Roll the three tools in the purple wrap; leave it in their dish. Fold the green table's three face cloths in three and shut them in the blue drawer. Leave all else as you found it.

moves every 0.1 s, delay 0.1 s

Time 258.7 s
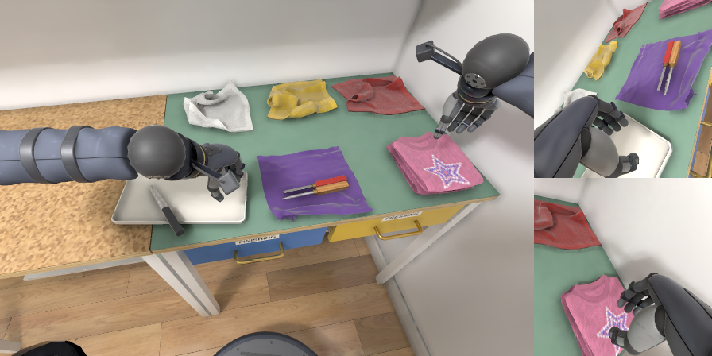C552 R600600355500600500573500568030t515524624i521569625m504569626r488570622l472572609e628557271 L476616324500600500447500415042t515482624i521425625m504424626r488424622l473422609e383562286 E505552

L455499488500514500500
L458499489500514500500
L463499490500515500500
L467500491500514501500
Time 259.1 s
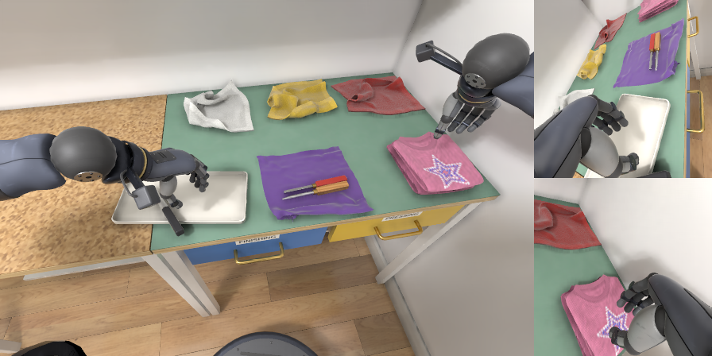C552 R600600355500600500573500568030t515524624i521569625m504569626r488570622l472572609e628557271 L457615319501600500430501428042t515482624i521425625m504424626r488424622l473422609e370558263 E505552

L473502493500511501500
L478505495499509500500
L483508496499507500500
L487510497500505501500
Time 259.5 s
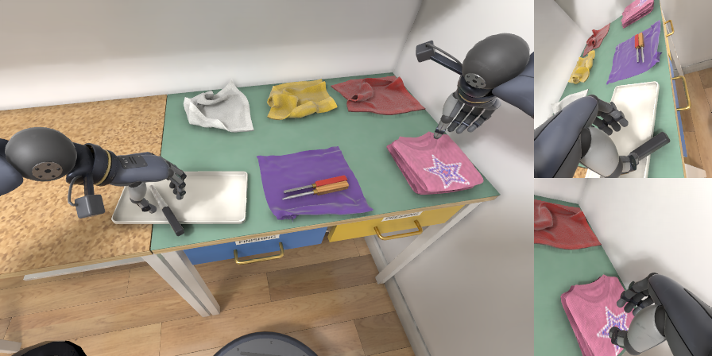C552 R600600355500600500573500568030t515524624i521569625m504569626r488570622l472572609e628557271 L447617316501600500421500439042t515482624i521425625m504424626r488424622l473422609e366557253 E505552

L493507498500503501500
L497503499500501500500
hold
hold
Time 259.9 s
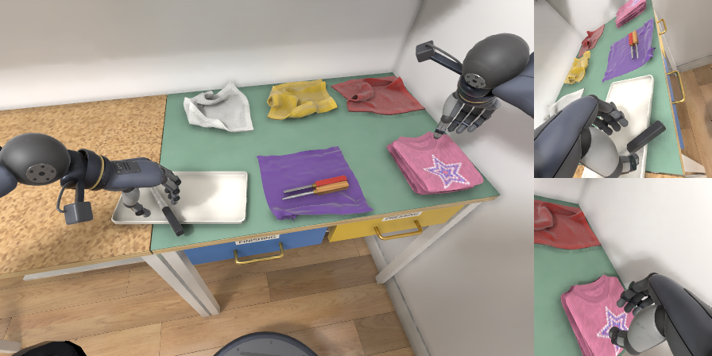C552 R600600355500600500573500568030t515524624i521569625m504569626r488570622l472572609e628557271 L445619316500600500419500441042t515482624i521425625m504424626r488424622l473422609e366557251 E505552

L500506504498500499500t500495500i500504500m500505500r500504500l500503500
L500512508496499497500i500505500m500506500r500505500l500504500
L499514509495499496500t500495500i500505500m500506500r500505500
L499513508495499496500t499500500i500501500m500501500r500504500l500505500
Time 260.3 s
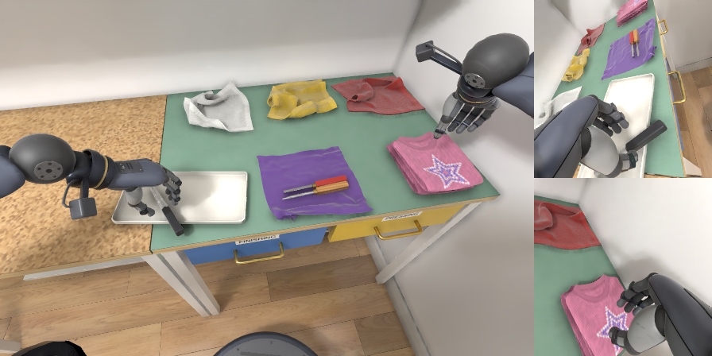C553 R600600355500600500573500568030t515524624i521569625m504569626r488570622l472572609e628557271 L445623318504600495420500440032t516477624i521430625m504430626r488429622l473425609e367558254 E505552

L499512505495499496500t500495499i500503499m500502499
L499510503496499497500t500498500i500501500m500501500l500502500
L499508501497499499500t500496500i500502500m500502500
L500508500t501490498i500506499m500504499
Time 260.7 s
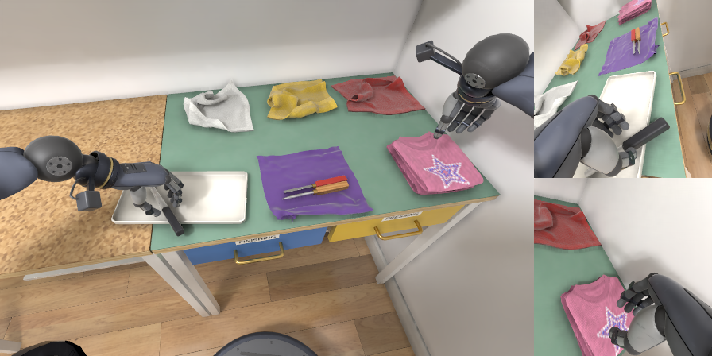C552 R600600355500600500573500568030t515524624i521569625m504569626r488570622l472572609e628557271 L445628319508599489421500439028t515474624i521432625m504432625r488431622l473429609e368559257 E505552

L500508500t500498500i500501500m500501500
L500507500t499503501i500498501m500499501
L500506500t499506501m500498500
L500505500m500499500
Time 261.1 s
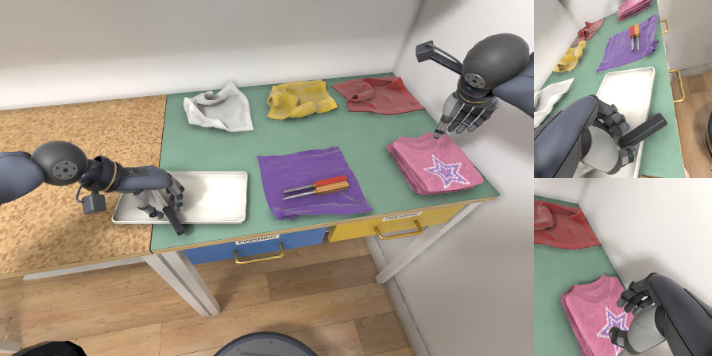C552 R600600355500600500573500568030t515524624i521569625m504569626r488570622l472572609e628557271 L445630320508599489421499439025t515473624i521432625m504432626r488431622l473429609e368560257 E505552

L500504500
L500503500
L500502500
hold
hold
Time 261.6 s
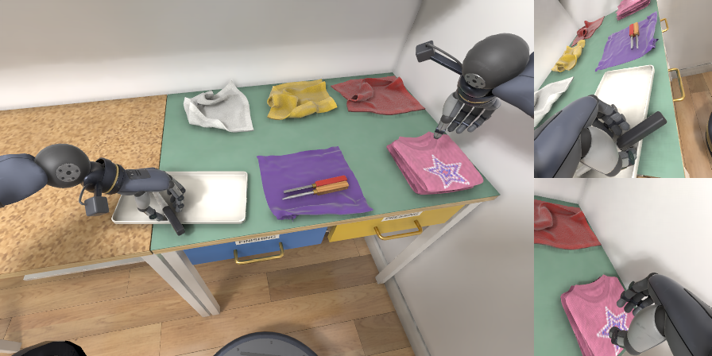C552 R600600355500600500573500568030t515524624i521569625m504569626r488570622l472572609e628557271 L445632320508599489421499439028t515475624i521432626m504432625r488431622l473429609e368560258 E505552

Lt500492501i500506500m500505500r500505500l499508500
Lt500490501l499510500
Lt500494500i500507500m500505500r500505500l500506500
Lt500493499i500506500m500505500r500505500l500504500
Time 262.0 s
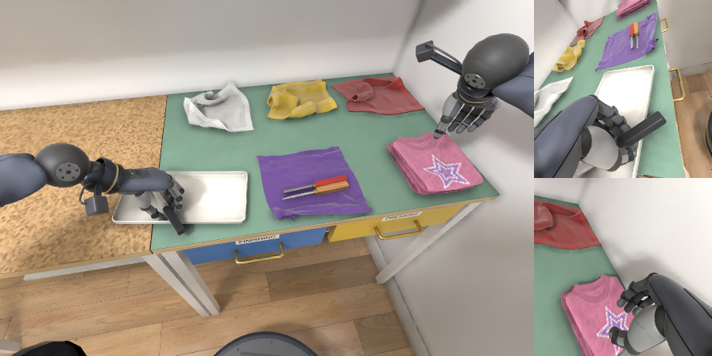C552 R600600355500600500573500568030t515524624i521569625m504569626r488570622l472572609e628557271 L445632320508599489421499439018t515470625i521437626m504437625r488436622l472437609e368560258 E505552

Lt500494498i500503499m500501499r500507500l500504500
Lt500486496i500505498m500501499
Lt501478493i500509496m500503498
Lt502475491i499512495m500505498r500504498
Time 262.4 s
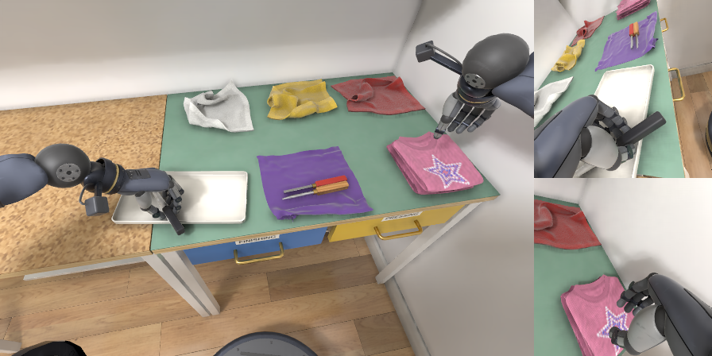C552 R600600355500600500573500568030t515524624i521569625m504569626r488570622l472572609e628557271 L445632320508599489421499439013t515467625i521439626m504438625r487441622l472441609e368560258 E505552

Lr500505498
Li499513495
hold
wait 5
L500493499
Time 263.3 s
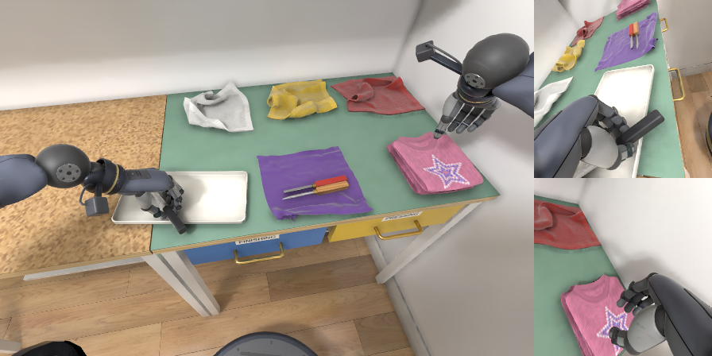C552 R600600355500600500573500568030t515524624i521569625m504569626r488570622l472572609e628557271 L445632320508599489421499439013t516466624i520439625m503439625r487442622l472441609e368560258 E505552

L500485499
L500481500t499484495i500510497m501503499r501503499
L500481500
L500484500500499500500t499482494i500511497
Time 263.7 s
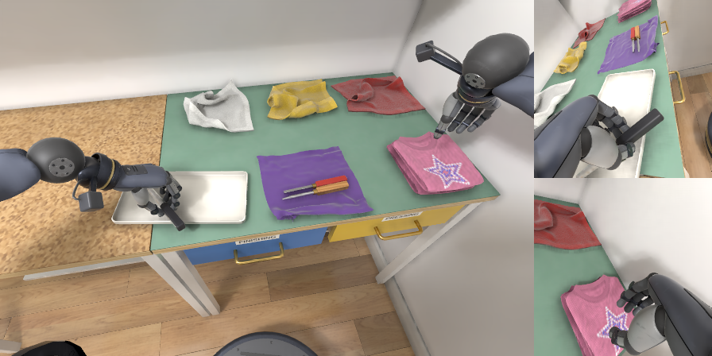C552 R600600355500600500573500568030t515524624i521569625m504569626r488570622l472572609e628557271 L445626319508599489421499439013t516467625i521438625m504439625r487442622l472441609e367559256 E505552

L501488501501497500500t500479492i500513496m500504498
L507491501501492501500t500477491i500514495m500505498
L514491502501487502500r501504498
L524492504502485503500e505497519
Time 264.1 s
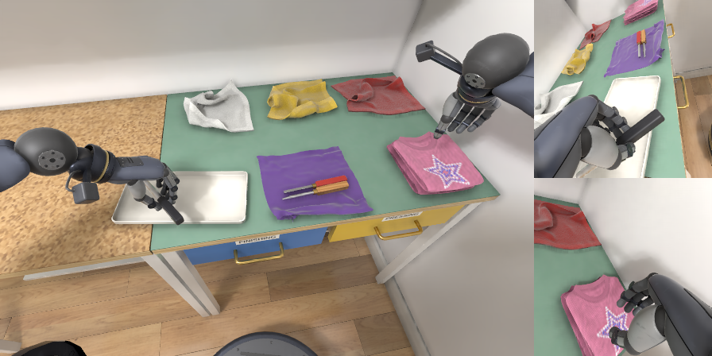C552 R600600355500600500573500568030t515524624i521569625m504569626r488570622l472572609e628557271 L446622320508599490425499434013t516466624i521439626m504439625r487442622l472441609e367558255 E505552

L532493506502484503500e511501530
L539493508502484503500e518504542
L544494509502484503500
L548494511503484502500
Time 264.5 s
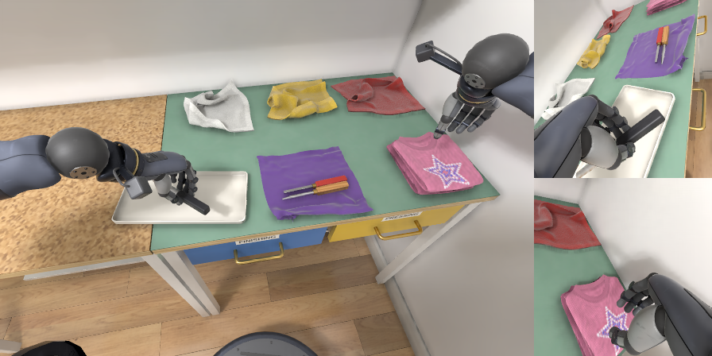C552 R600600355500600500573500568030t515524624i521569625m504569626r488570622l472572609e628557271 L461619323505600494444498417012t516466625i522439625m504439624r488442621l472441609e375560274 E505552

L549495511502484502500
L549496510502484503500e550507557
L548497510502484503500e555505552
L546499509502485502500e555506543
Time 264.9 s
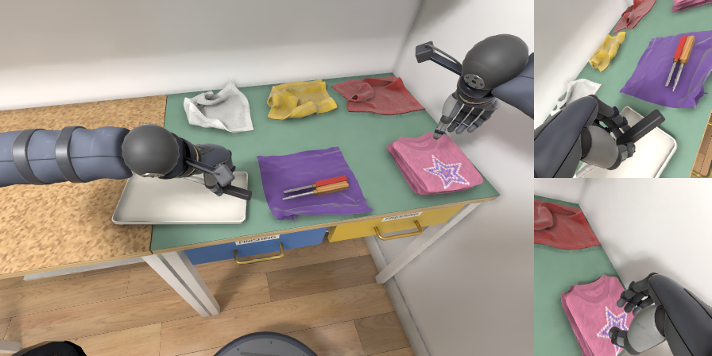C553 R600600355500600500573500568030t515524624i521569625m504569626r488570622l472572609e628557271 L482617328501600498465499406012t516466625i522439625m504439624r488442621l472441609e396563298 E505552

L544499509501485501500e555507535
L545501510501486500500e558507529
L548502511500487500500e560506524
L550503511500487500500e562504519
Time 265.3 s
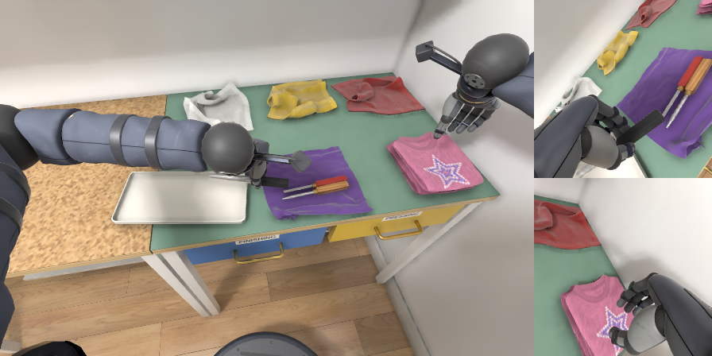C552 R600600355500600500573500568030t515524624i521569625m504569626r488570622l472572609e628557271 L502617333500600500487500401012t516466625i522439625m504439624r488442621l472441609e421566312 E505552

L550503511500487500500
L547504511501487500500
L542505509501488500500
L535505508500488500500
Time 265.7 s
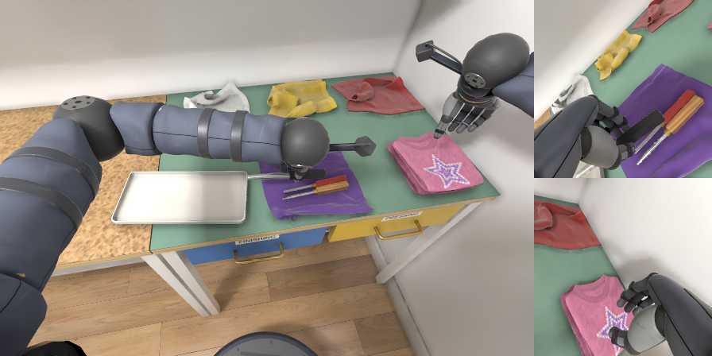C553 R600600355500600500573500568030t515524624i521569625m504569626r488570622l472572609e628557271 L523619338500600500507500400012t516466625i522439625m504439624r488442621l472441609e446569315 E505552

L529505507500488500500
L521507505501490500500e529503496
L513509503501493500500e519501497
L508511502500496499500
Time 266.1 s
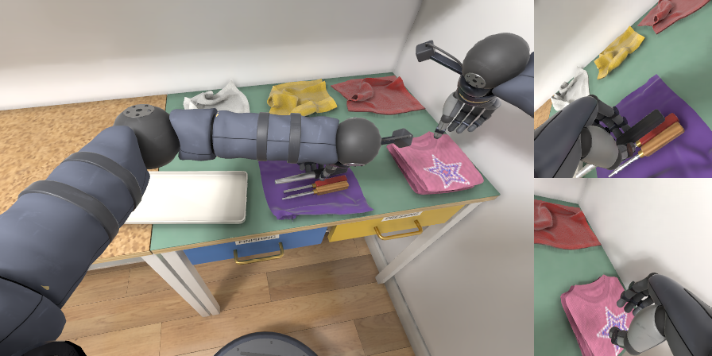C552 R600600355500600500573500568030t515524624i521569625m504569626r488570622l472572609e628557271 L535622341499600500523500403012t516466625i522439625m504439624r488442621l472441609e460570314 E505552

L505512501500498499500
L502508501
hold
hold
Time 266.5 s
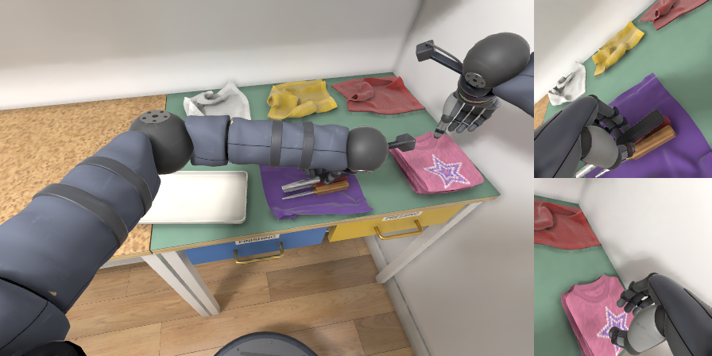C553 R600600355500600500573500568030t515524624i521569625m504569626r488570622l472572609e628557271 L537626341500600500526500403012t516466625i522439625m504439624r488442621l472441609e462572313 E505552

hold
L500503498500501500500
L500507497500503500500
L500508497500504500500
L500506498500503500500
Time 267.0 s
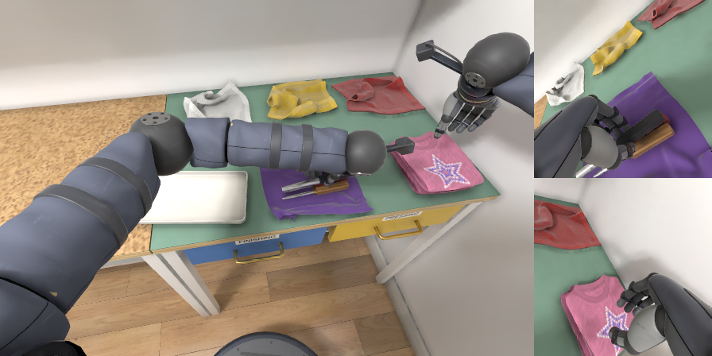C552 R600600355500600500573500568030t515524624i521569625m504569626r488570622l472572609e628557271 L537627341500600500524500403012t516466625i522439625m504439624r488442621l472441609e462573313 E505552

L500504499500502500500
L500504500
L500503500
L500502500
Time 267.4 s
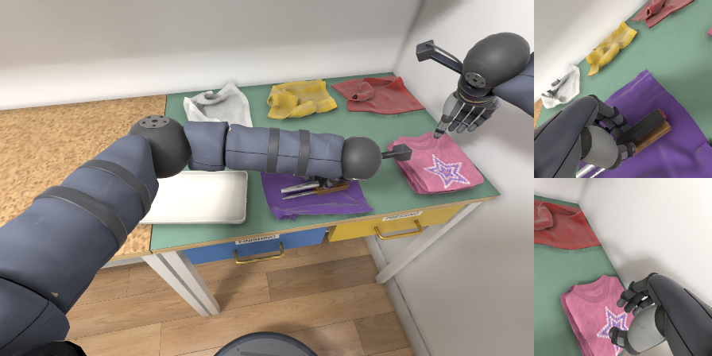C552 R600600355500600500573500568030t515524624i521569625m504569626r488570622l472572609e628557271 L537630340500600500521500402012t516466625i522439625m504439624r488442621l472441609e461574313 E505552

hold
hold
Lt500478492r500502499
hold
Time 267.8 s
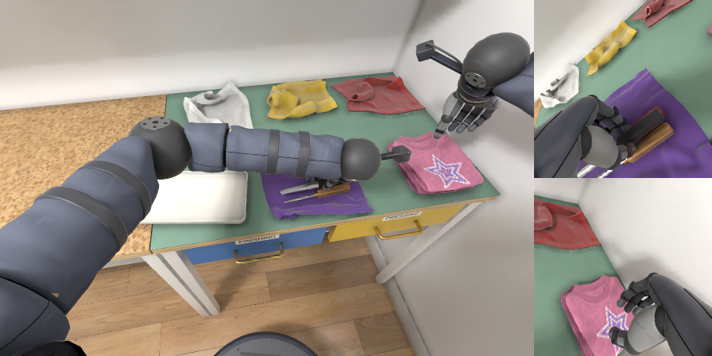C552 R600600355500600500573500568030t515524624i521569625m504569626r488570622l472572609e628557271 L537630340500600500521500402013t516467625i522439625m504439625r488442621l472441609e461574313 E505552

L500500499t500480493i498512496
Lt500491497i499505498m500502499r500501500
Lt500501500i501500500m500499500r501500500
Lt500502500i501499500m500498500r500498500l500498500
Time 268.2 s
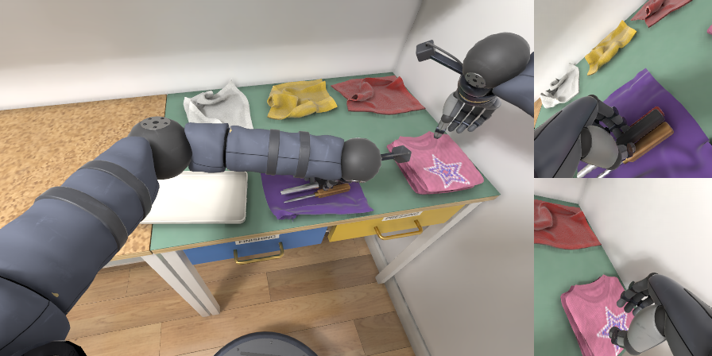C552 R600600355500600500573500568030t515524624i521569625m504569626r488570622l472572609e628557271 L537630340500600500521500402014t516467625i521438625m504439625r488442621l472441609e461574313 E505552

Lt500502500i501497500m500497500r500497500l500496500
Lt500503500i500496500m500496500r500496500l500495500
Lt500509500i500491500m500491501r500490500l499487500
Lt499508500i499493500m500494501r500490500l500488500
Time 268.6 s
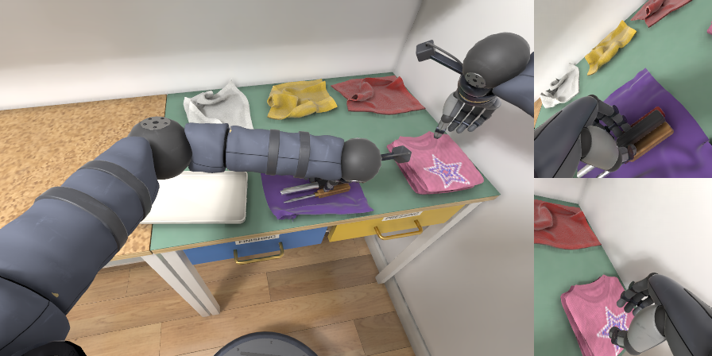C552 R600600355500600500573500568030t515524624i521569625m504569626r488570622l472572609e628557271 L537630340500600500521500402022t516471625i522434625m504435625r488438621l472436610e461574313 E505552

Lm500496500
hold
Lr499499500
hold
hold
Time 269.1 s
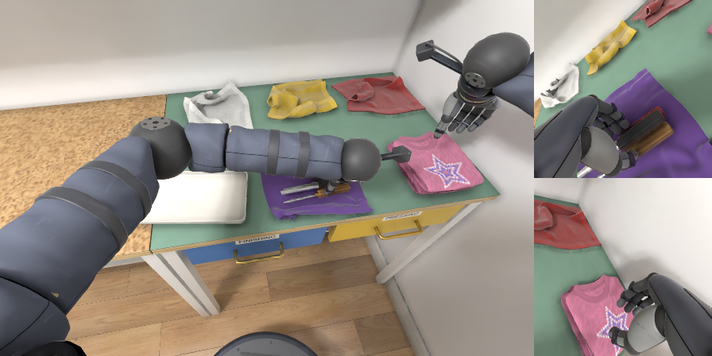C552 R600600355500600500573500568030t515524624i521569625m504569626r488570622l472572609e628557271 L537630340500600500521500402034t515478625i521428625m504429625r488429621l472426609e461574313 E505552

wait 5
R499501499 L500490500
R499502498500501500500 L500481500
R498502497 L500481500
R497503497500501500500 L499485500500501500500
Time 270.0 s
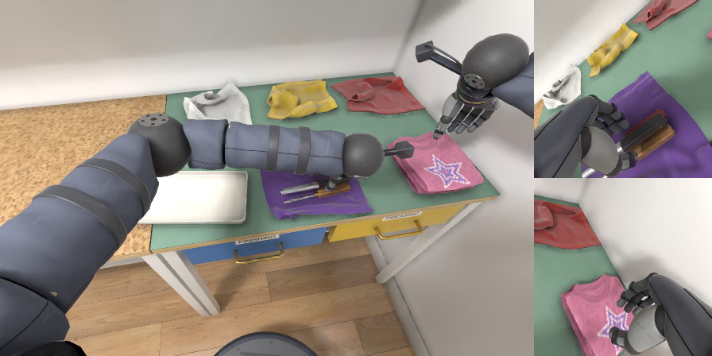C552 R600600355500600500574500567030t515524624i521569625m504569626r488570622l472572609e628557271 L537625340500600500521500402035t515478625i521428625m504429625r487429621l472426609e461572314 E505552

R496504496500503500500 L498491499500507500500
R494504496500505500500 L496495497500513500500e484491504
R492504495500505499500 L493497495500516500500e480493504
R491505493500505499500 L490498492500516500500e476496503
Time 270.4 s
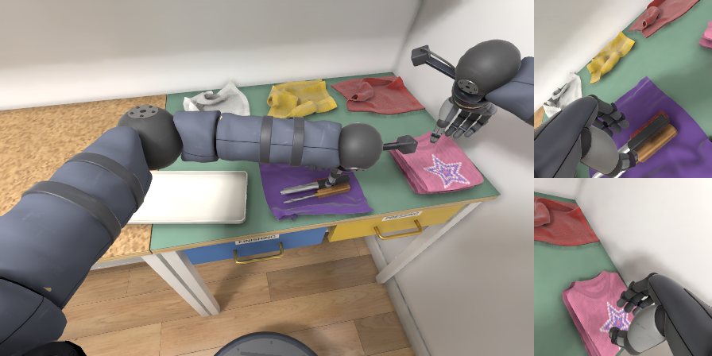C552 R598602353500600500577500564030t515524624i521569625m504569626r488570622l472572609e627558272 L536622339500600500507500400035t515478625i521428625m504429625r487429621l472426609e455569315 E505552

R490506492500505500500 L487499490500516500500
R489506492500505500500 L485498489500517500500
R487507491500505500500 L484498487500517500500
R485507490500506500500 L483499487500517500500
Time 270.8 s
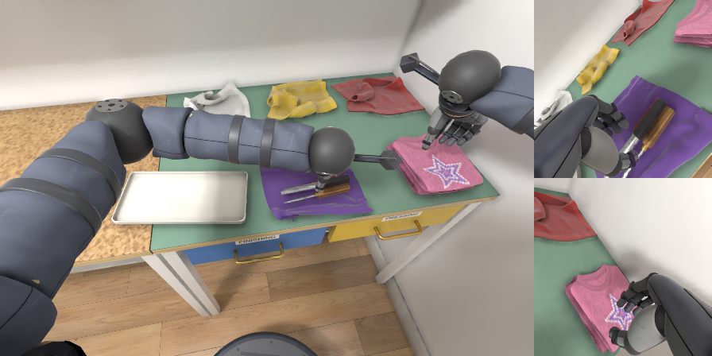C552 R594605349501600500582499557030t515524624i521569625m504569626r488570622l472572609e626559274 L530621335500600500482500402035t515478625i521428625m504429625r487429621l472426609e443568315 E505552

R485508489500506500500 L483499487500517500500
R485508489500505500500 L483499487499517500500
R484508488500505500500 L484500487499516500500
R483509488500505500500 L486500488500516500500e474493496
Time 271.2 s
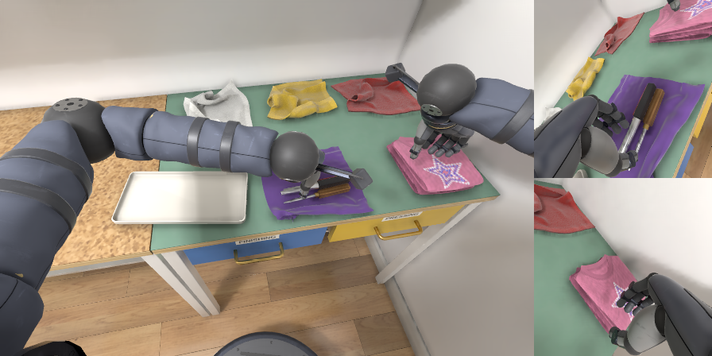C552 R587608345501600501586499550030t515524624i521569625m504569626r488570622l472572609e624561276 L523621329500600500458500409035t515478625i521428625m504429625r487429621l472426609e430567314 E505552

R482510488500506500500e494501508 L488500490500517500500
R481509487499506500500e491495511 L489500492500517500500
R478509485499506501500e489490513 L490501493500516500500
R474511483500507501500e487489515 L490502492499516500500
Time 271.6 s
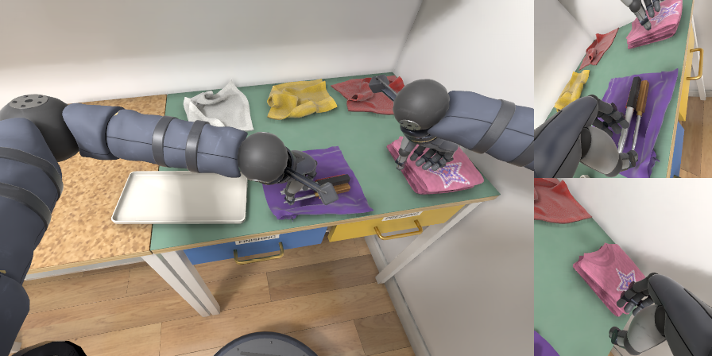C552 R579613339500600500591500543030t515524624i521569625m504569626r488570622l472572609e620560281 L518621325500600501436500423035t515478625i521428625m504429625r487429621l472426609e420565311 E505552

R472512482500507500500e483490518 L491502493499517500500
R471512482500506500500e481489519 L492503493500517500500
R473513483500506500500e481489518 L493504494500517500500
R475513485499507500500e480491518 L494504495500516500500
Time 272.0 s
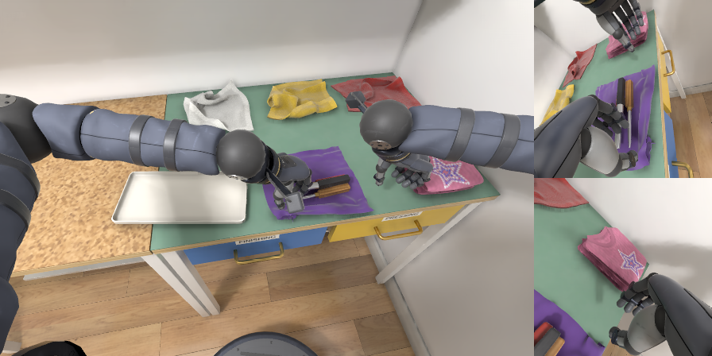C552 R567618331500600501594499533030t515524624i521569625m504569626r488570622l472572609e612555288 L514622321500600500419500442035t515478625i521428625m504429625r487429621l472426609e413562309 E505552

R480514489499507500500e480492516 L497506497500513500500e495496498
R485516492500506500500e483494513 L499509497500510500500e496505498
R490516495500505500500e486495511 L500511498e499507499
R492516496500504501500e487496508 L500513498499501500500e500508499
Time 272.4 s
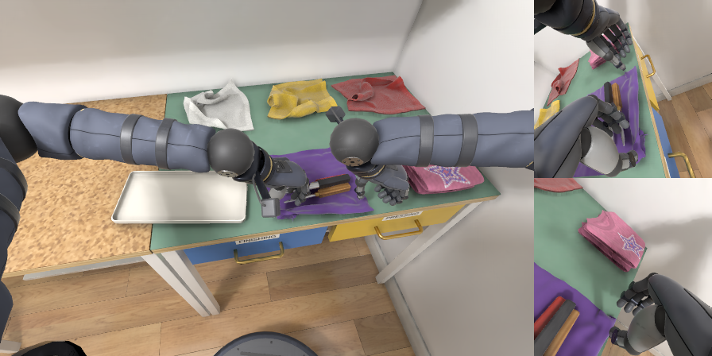C553 R559624326501600500597499524030t515524624i521569625m504569626r488570622l472572609e604553294 L513625320500600500410500457035t515478625i521428625m504429625r487429621l472426609e411563308 E505552

R496510498e493498505 L500509499e501505500
R499503500500501500500 L500503500500500500500e500501500
Le500500500
hold
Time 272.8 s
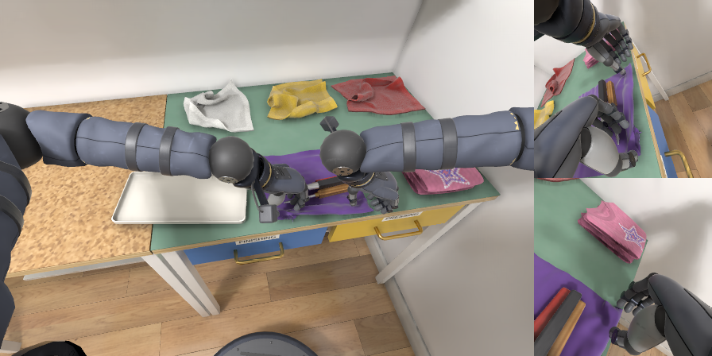C552 R557628326500600500598500521030t515524624i521569625m504569626r488570622l472572609e602552296 L513628320500600500409500458035t515478625i521428625m504429625r487429621l472426609e412564308 E505552

Rt500496500i500504500m500505499r500505500l501505500 L500500500500499500500i500499500m500499501r500498500
R501501500t500494500i500506500m500506499r500506500l501506500 L500501499500495500500
R501503501m500505500l500505500e498496501 L500502498500490500500m500499500
R502504501e496491502 L500503499500488499500
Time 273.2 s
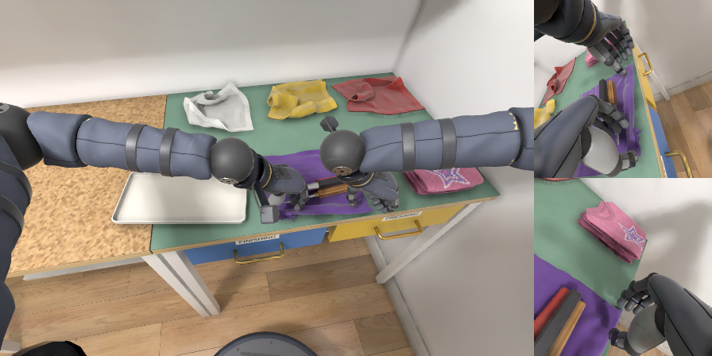C552 R558629326500600500598500521039t515520624i521574625m504574625r488575622l473577609e602552296 L513629319500600500412500453035t515478625i521428625m504428626r487427621l472426609e412566308 E505552

R502503501e498492501 L500504499500488499500
R501503501 L500503499501488500500
R501504501 L500504498501488500500
R502504501500500499500 L500504499500488500500
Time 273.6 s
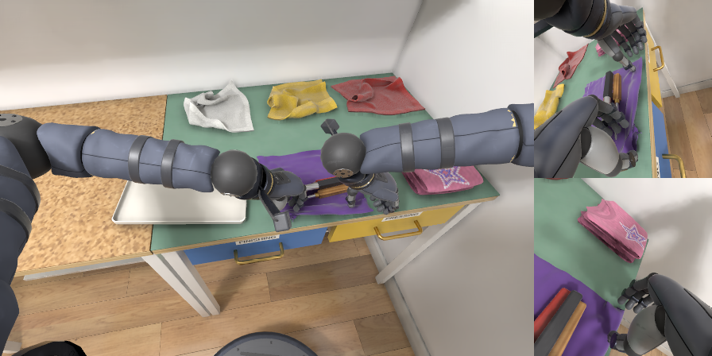C552 R558630326500600500598500521042t515518624i521575625m504575625r488576622l472578609e601550296 L513630319501600500422501437036t515478625i521428625m504428625r487427621l472426609e413571308 E505552

R501504501 L500504499500488500500
R500503501 L500503499500487500500
R500503500 L500503499500488500500
R501504500 L500503500501490500500
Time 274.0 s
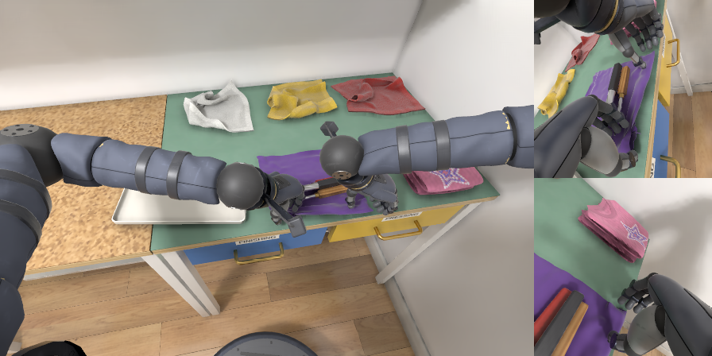C552 R559632327501600500598499521042t515518624i521575625m504575625r488576622l472578609e601551297 L513632319501600500435501424036t515478625i521428625m504428625r487427621l472426609e416575308 E505552

R501504500 L500504500500492500500
R500504500 L500504499500496500500
R500504500 L500504500
R500504500 L499505500
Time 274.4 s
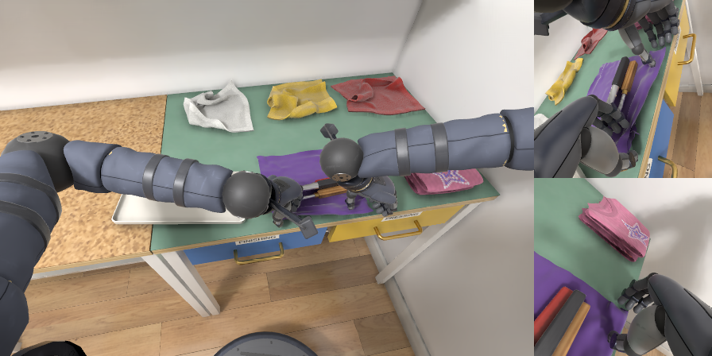C552 R559634327501600500598499521042t515518624i521575625m504575625r488576622l472578609e600552297 L513634319501600501443501418036t515478625i521428625m504428625r487427621l472426609e417578308 E505552

R500504500 L500505500
R500504500 L500504500
R500504500 L500503500
L500502500
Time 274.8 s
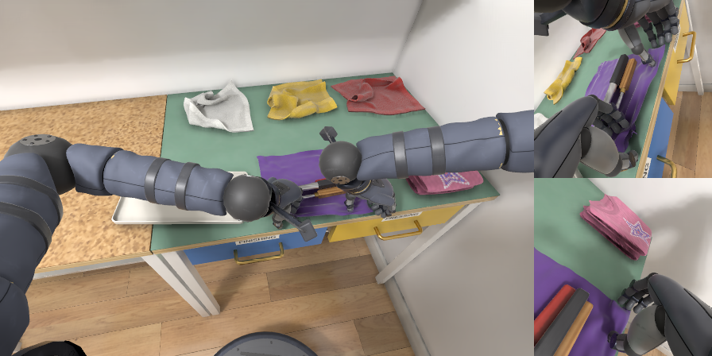C552 R559636327501600500598499521042t515518624i521575625m504575625r488576622l472578609e600553297 L513636319501600501443501418036t515478625i521428625m504428625r487427621l472426609e417579307 E505552

hold
L500502500
Rt501500501 Lt500501499
Rt501504500i500496500m500496500r500496500l500495500 Lt500495499i500504500m500504500r500504500l500503500
R499501500t500505500m500495500r500495500 Lt500495500i500505500m500505500l500504500
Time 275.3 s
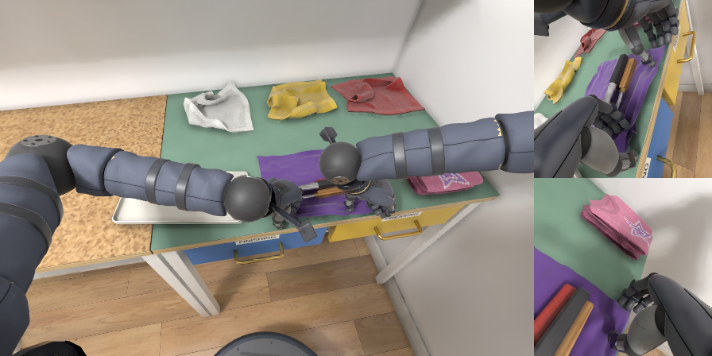C552 R559636327501600501598499521041t515519624i521575625m504575625r488576622l472578609e600553297 L513636319501600501443501418035t515478624i521428625m504428625r487427621l472426609e418579307 E505552

Ri500496500m500495500r500495500l500495500 Li500505500m500505500r500504500l500505500
R498502499t500504500i500496500m500495500r500495500l500495500 Lt500497500i500506500m500505500r500504500l500505500
R498502499t501504500i500496500m500495500r500495500l500495500 Lt500496500i500506500m500505500r500504500l500505500
R498501499t500504500i500496500m500495500r500495500l500495500 Lt500496500i500506500m500505500r500504500l500506500
